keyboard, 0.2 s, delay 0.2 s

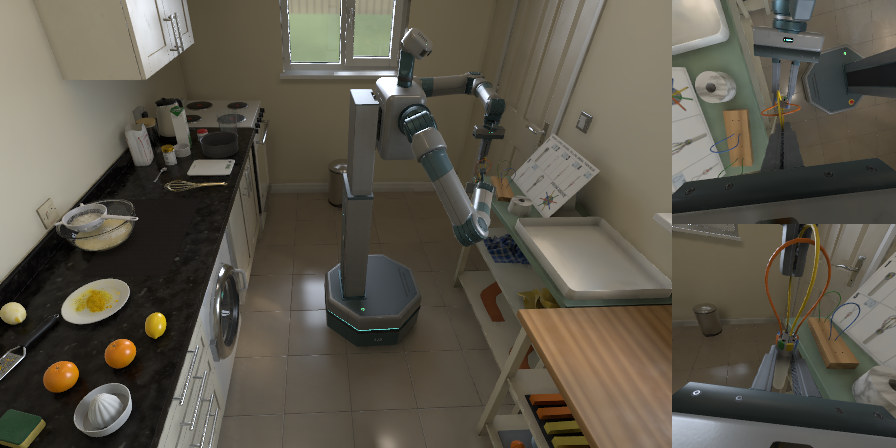R 710 935 1636, 25 43 87, 96 1 -28, 24. L 710 804 1667, 0 100 0, -100 0 3, 2. Base. Camera 950, 1 58 81, 100 -2 0

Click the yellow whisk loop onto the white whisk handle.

R> x10 L> a1 f7 x2
